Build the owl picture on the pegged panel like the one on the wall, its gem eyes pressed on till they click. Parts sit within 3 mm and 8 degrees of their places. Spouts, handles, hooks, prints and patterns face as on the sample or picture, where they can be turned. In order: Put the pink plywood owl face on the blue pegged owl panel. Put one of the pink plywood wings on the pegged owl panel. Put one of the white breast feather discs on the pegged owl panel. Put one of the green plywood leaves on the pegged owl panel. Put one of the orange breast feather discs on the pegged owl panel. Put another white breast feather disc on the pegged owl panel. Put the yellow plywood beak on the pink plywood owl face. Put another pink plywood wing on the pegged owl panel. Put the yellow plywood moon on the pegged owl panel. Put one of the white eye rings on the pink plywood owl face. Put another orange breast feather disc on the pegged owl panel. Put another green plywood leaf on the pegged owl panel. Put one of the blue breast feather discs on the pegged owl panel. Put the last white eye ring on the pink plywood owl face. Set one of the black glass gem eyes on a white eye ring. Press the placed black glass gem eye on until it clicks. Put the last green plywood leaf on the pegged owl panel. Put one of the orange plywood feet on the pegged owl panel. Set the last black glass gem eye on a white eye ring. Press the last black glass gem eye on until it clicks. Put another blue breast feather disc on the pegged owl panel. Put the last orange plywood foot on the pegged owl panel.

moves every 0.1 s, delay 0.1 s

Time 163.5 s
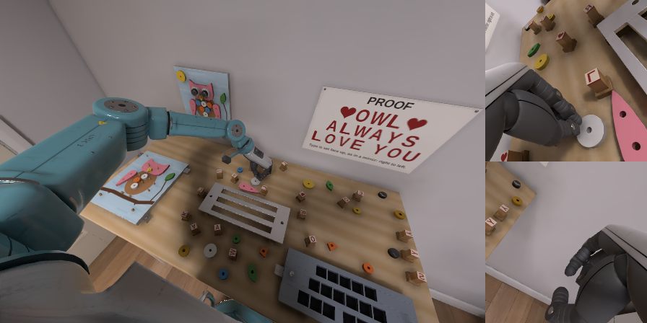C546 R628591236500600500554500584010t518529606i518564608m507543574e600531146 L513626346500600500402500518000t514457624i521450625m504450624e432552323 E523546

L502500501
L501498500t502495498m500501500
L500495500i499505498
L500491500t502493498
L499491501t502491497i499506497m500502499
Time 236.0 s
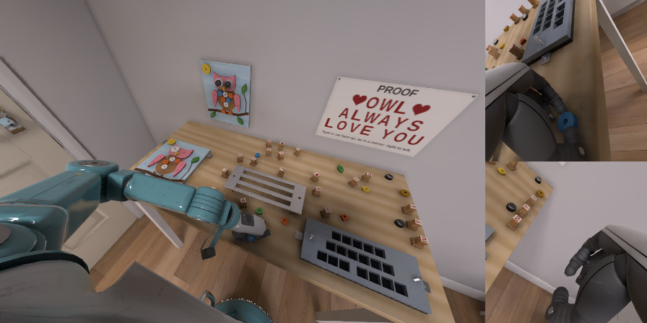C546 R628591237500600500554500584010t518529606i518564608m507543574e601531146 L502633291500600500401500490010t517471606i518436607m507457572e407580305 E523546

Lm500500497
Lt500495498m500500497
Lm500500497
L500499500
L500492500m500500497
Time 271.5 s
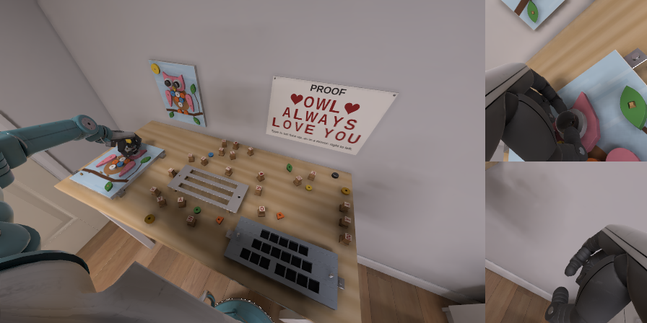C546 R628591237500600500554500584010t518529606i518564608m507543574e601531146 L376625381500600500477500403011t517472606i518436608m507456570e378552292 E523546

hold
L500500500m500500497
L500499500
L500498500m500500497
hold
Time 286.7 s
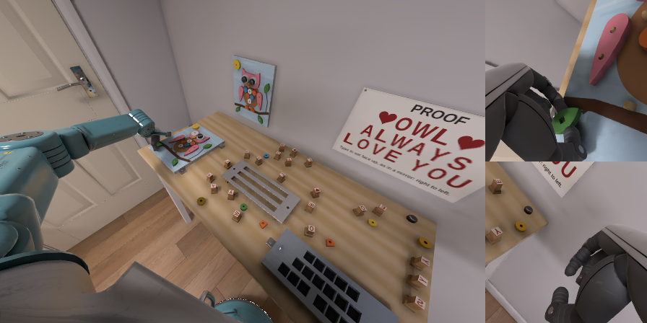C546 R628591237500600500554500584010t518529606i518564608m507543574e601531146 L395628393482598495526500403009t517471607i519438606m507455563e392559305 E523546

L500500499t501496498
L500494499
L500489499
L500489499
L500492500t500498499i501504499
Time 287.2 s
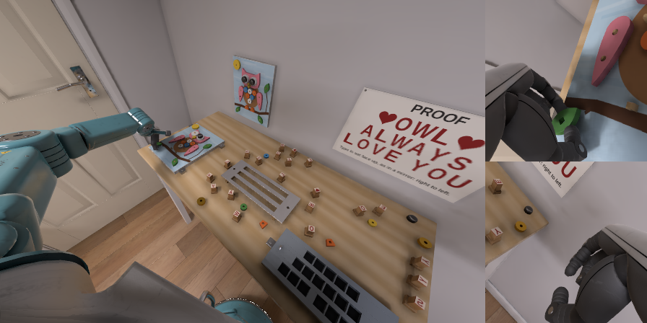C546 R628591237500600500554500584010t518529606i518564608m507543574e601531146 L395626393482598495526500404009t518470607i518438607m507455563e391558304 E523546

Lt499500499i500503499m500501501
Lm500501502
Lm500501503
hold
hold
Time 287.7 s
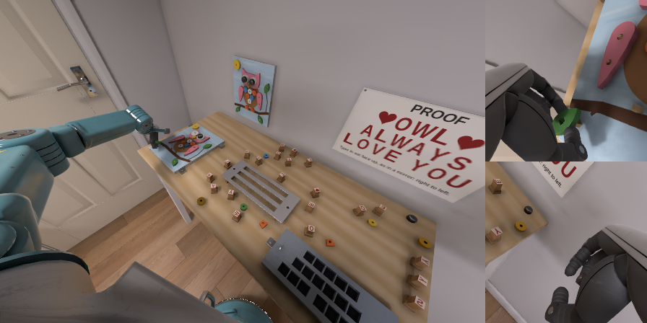C546 R628591237500600500554500584010t518529606i518564608m507543574e600531146 L395624393482598495526500404010t518471607i518438607m507456565e391557304 E523546

L500504501
L500507502500499500500
L500507501
L500504500
L499503500
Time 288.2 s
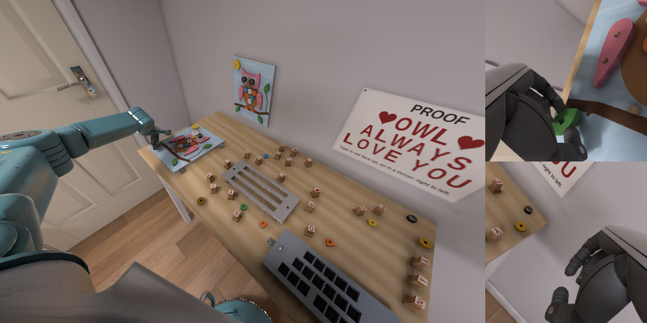C546 R628591237500600500554500584010t518529606i518564608m507543574e600531146 L395627394482598495527500404010t517471607i518438607m507456566e392558305 E523546

L499504500
L500506500
L500507500
L500505500
hold
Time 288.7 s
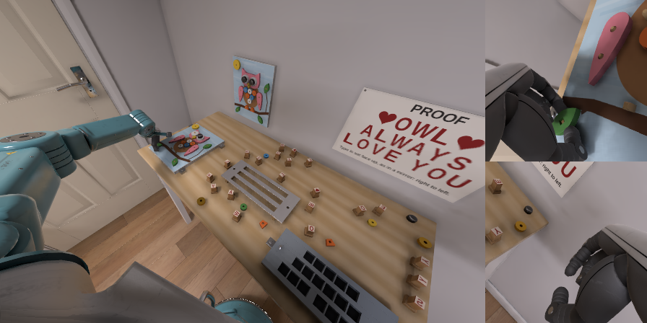C546 R628591237500600500554500584010t518529606i518564608m507543574e600531146 L394629394482598495527500404009t517471606i518438607m507456566e393559305 E523546

Lt500498499m500500501
hold
hold
Lt500500499i500501500m500500499
L500500500t500501500i500499500m500500499
L500499500t500502500
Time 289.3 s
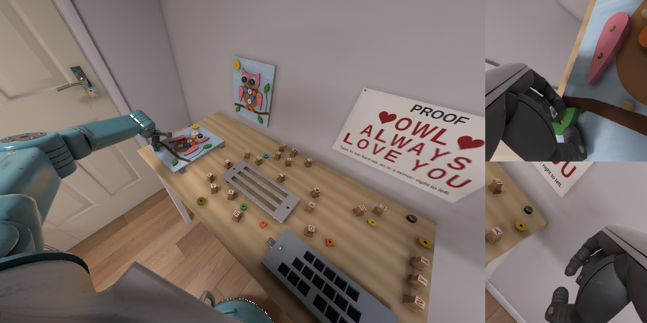C546 R628591237500600500554500584010t518529606i518564608m507543574e600531146 L395629394482598495527500404010t517471606i518437607m507456566e393560305 E523546

L500497500t500503500i500498500
L500494500t500503500i500498500
L500491500i500498500
Li500497500m500500502
Li499498500m500501505
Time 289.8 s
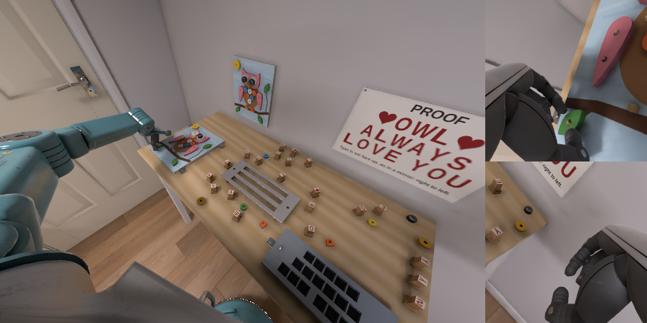C546 R628591237500600500554500584010t518529606i518564608m507543574e600531146 L395627394482598495527500404015t517475606i518434607m507456566e392559305 E523546

Lm500500506
L500499500m500500505
L500498500i500499501m500500504
L500491500
L503483498
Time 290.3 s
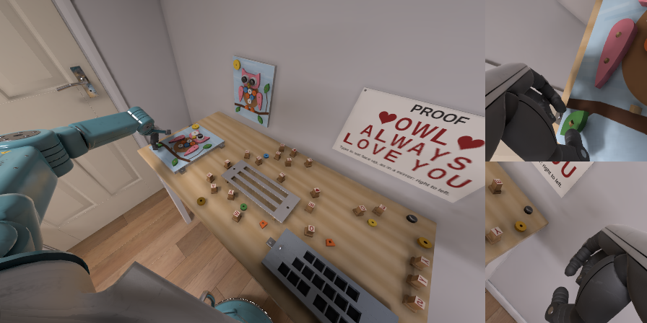C546 R628591237500600500554500584010t518529606i518564608m507543574e600531146 L395626394482598495527500404016t518475606i517432608m507457573e392558304 E523546

L514477491500501499500
L528476482500502499500
L541483473500503499500
L551493467500504499500e491493492
L555499464500504498500e495497495
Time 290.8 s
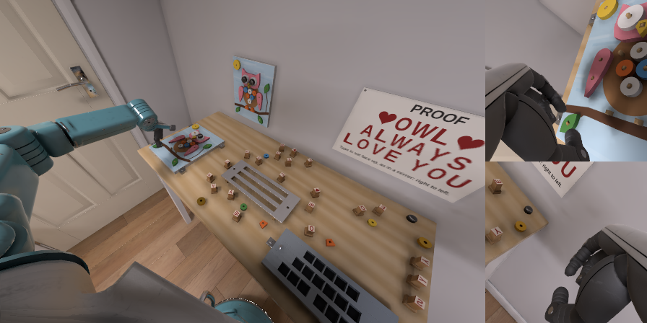C546 R628591237500600500554500584010t518529606i518564608m507543574e601531146 L411616383483598496523500403016t517475606i517432608m507457574e386554300 E523546

L556500464500504498500
L556501463500505498500
L557501464500505498500
L556501463499504498500e512505511
L556501464499504498500
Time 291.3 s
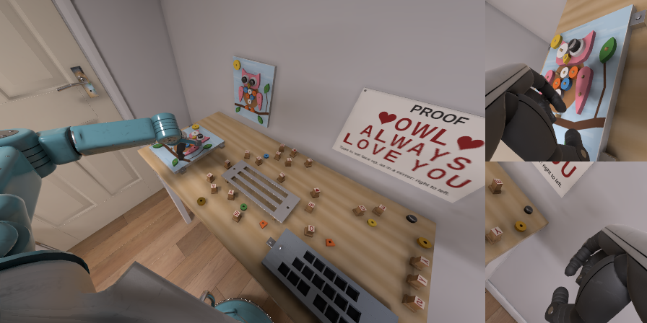C546 R628591237500600500554500584010t518529606i518564608m507543574e601531146 L438616366486599499516501401016t517475606i517432608m507457574e387556301 E523546

L556500464500505498500
L556501464500505498500
L555500464499504498500
L555500464499504498500e537515519
L556500464500505498500e542515518
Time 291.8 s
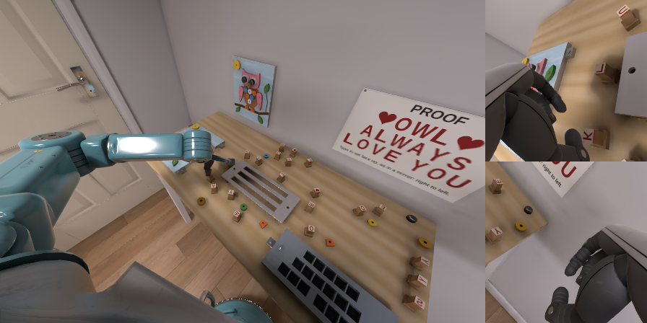C546 R628591237500600500554500584010t518529606i518564608m507543574e601531146 L467616346489599499508500400016t517475606i517432608m507457574e400562309 E523546

L556500464500505498500e547516516
L555500464500504498500e552517512
L555500464500504498500e555516509
L556500464499505498500e557514505
L556500464499505498500e560502505
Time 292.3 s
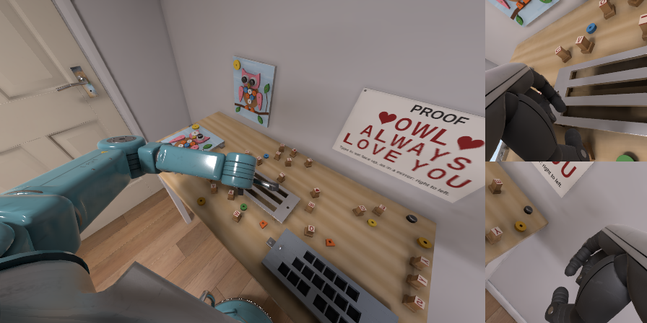C546 R628591237500600500554500584010t518529606i518564608m507543574e601531146 L497616327493600501499501400016t517475606i517432608m507457574e426571317 E523546

L556500464500505498500e562485506
L555500464500504498500e564474504
L555500464499504498500e565470498
L555500464499505498500e561480488
L555499464500505498500e556495479
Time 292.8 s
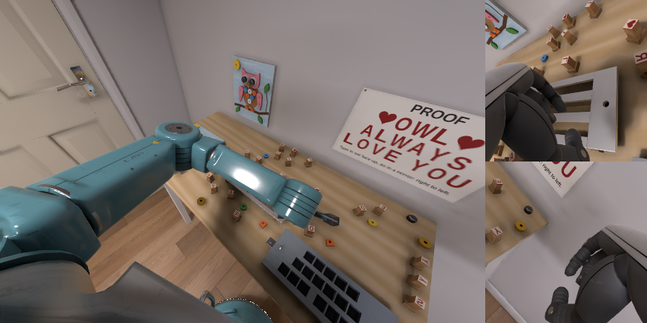C546 R628591237500600500554500584010t518529606i518564608m507543574e601531146 L527616308496600501491500400016t517475606i517432608m507457574e459563318 E523546

L555500464500504497500e551507472
L554500465499504497500
L551500467499505498500
L540506474500504498500
L527511482
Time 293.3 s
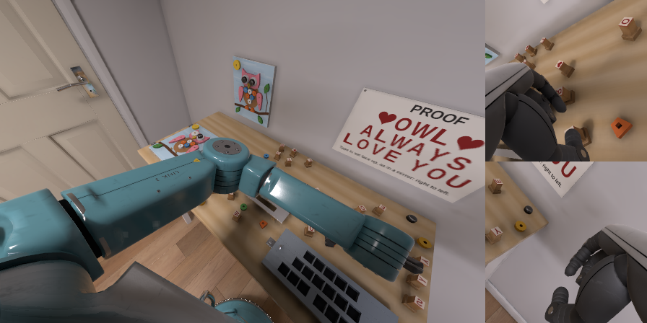C546 R628591237500600500554500584010t518529606i518564608m507543574e601531146 L555616290499600500484500401016t517475606i517432608m507457574e486564304 E523546

L513512492500501499500e507512488
L504509498e499513495
L500506500
hold
hold
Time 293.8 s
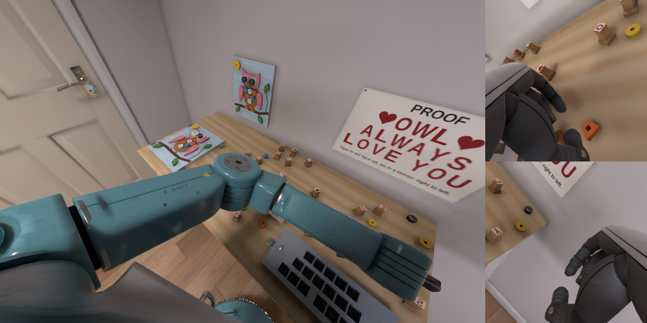C546 R628591237500600500554500584010t518529606i518564608m507543574e601531146 L560621287500600500482500402016t517475606i517432608m507457574e492568297 E523546

hold
L501507502500498499500
L502514503500495499500e500513492
L502523502500495500500e498523487
L502528501e496527485
L501523500500499500500e496520489
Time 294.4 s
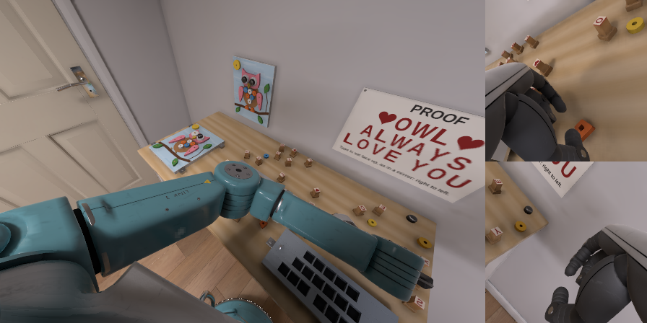C546 R628591237500600500554500584010t518529606i518564608m507543574e601531146 L560628287500600500488500401016t517475606i517432608m507457574e491576292 E523546

L500513500
L500505500
hold
hold
L500500500t500497500i500503500
Lt500495500i500505500
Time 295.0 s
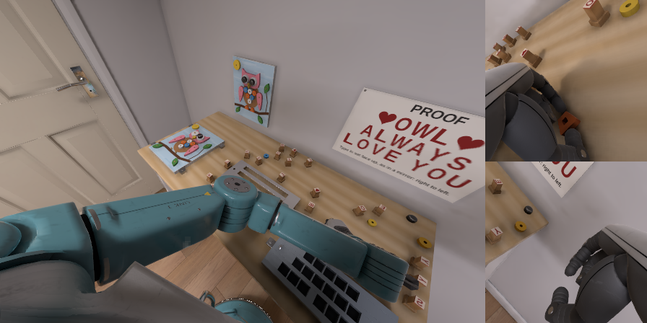C546 R628591237500600500554500584010t518529606i518564608m507543574e601531146 L561633288500600500488500401016t517475606i517432608m507457574e490579291 E523546

Li500505500
Li501505500
Lt500498500i501505500
Li501505500
Lt500501499i500501499
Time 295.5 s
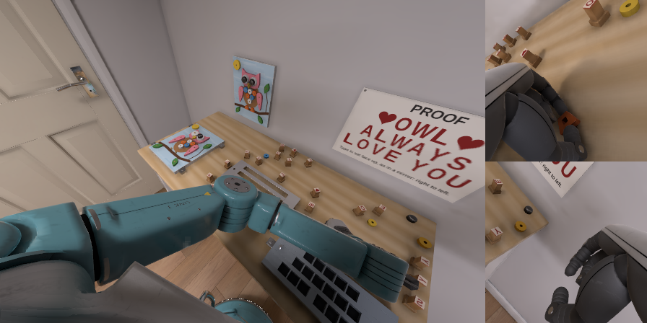C546 R628591237500600500554500584010t518529606i518564608m507543574e601531146 L561633288500600500488500401008t517470607i518438608m507457574e490579291 E523546

Lt500499498i500502497m500500498
Lt501496498i501504497m500500497
Lm500500497
Lt501495499i501505499m500500497
Lt500495498i501506498m500500497
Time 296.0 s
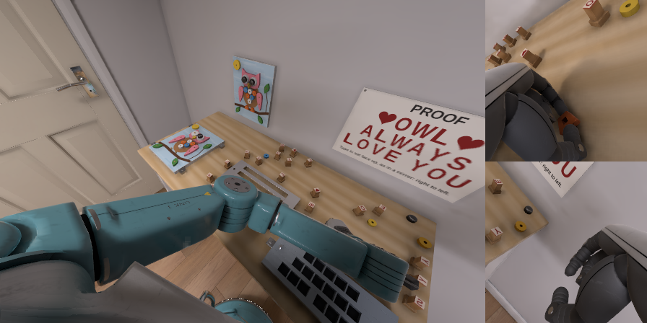C546 R628591237500600500554500584010t518529606i518564608m507543574e601531146 L561633287500600500488500401007t518469606i518439607m507457571e490579291 E523546

Li501507498m500500497
Lm500500497
hold
L500499500m500500497
L500492500
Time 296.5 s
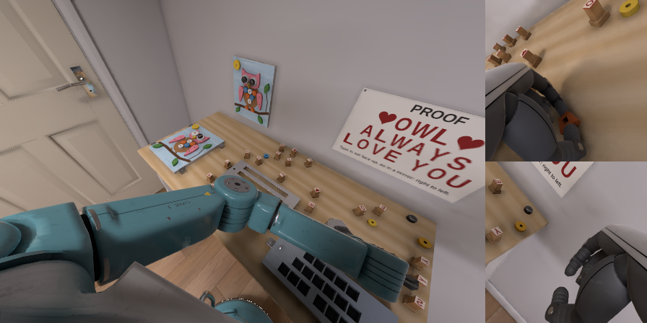C546 R628591237500600500554500584010t518529606i518564608m507543574e601531146 L561633287500600500488500401006t518469606i519439609m507457567e490579291 E523546

L498483502m500500497
L491472506500502500500
L481465513500503500500
L468468523500505500500m500499499e470487535
L456477530500506500500e458480544
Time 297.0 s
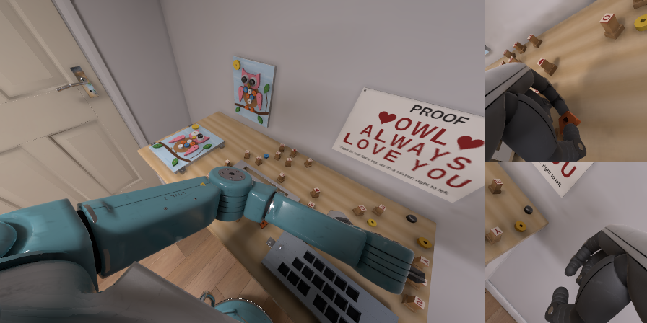C546 R628591237500600500554500584010t518529606i518564608m507543574e600531146 L557622290501600500486500401006t518469607i519439609m507457564e487576297 E523546

L449488534500507501500e448482543
L447497536499507501500e440488536
L447501536499508501500e434491528
L446501536500508501500e431490521
L446500536500508501500e429488514
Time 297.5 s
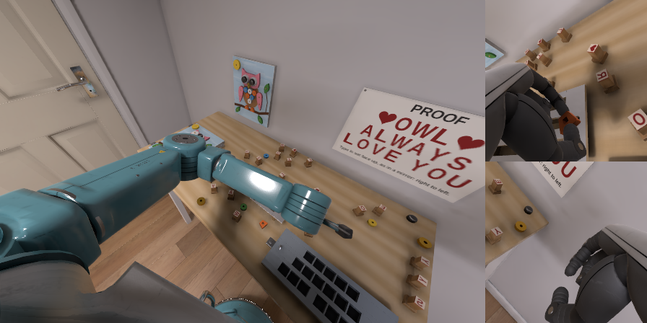C546 R628591237500600500554500584010t518529606i518564608m507543574e601531146 L528616309501600500472500404007t518469607i519439609m507456563e451567319 E523546

L447500536500507500500e428491505
L447501536500507500500
L447501536500507501500
L447500536500508501500
L447500537500508500500
